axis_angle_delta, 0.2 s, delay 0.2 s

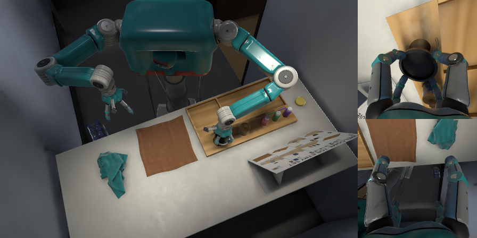R 372 -200 360, 1 1 -100, -43 -90 -1, 126, tips 0 -73 123, 72 0 123, 0 72 123, -72 0 123. L 390 278 86, 6 1 -100, -58 -82 -5, 69, tips 0 43 123, 38 0 123, 0 -40 123, -44 0 123. Base. Camera 908 165 1355, -43 -8 -90, -6 100 -6

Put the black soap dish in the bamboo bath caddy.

right position: 0.0 0.0 0.0; thumb: 0.0 0.0 0.0; index: 0.0 0.0 0.0; middle: 0.0 0.0 0.0; ring: 0.0 0.0 0.0
left position: -0.4 -0.1 0.1; rotation: -0.36 0.91 -0.19 0.2; gripper: 5.4; thumb: 0.0 -1.3 -0.2; index: -1.7 0.0 -0.4; middle: 0.0 1.7 -0.4; ring: 1.9 0.0 -0.3
base: 0.0 0.0 0.0
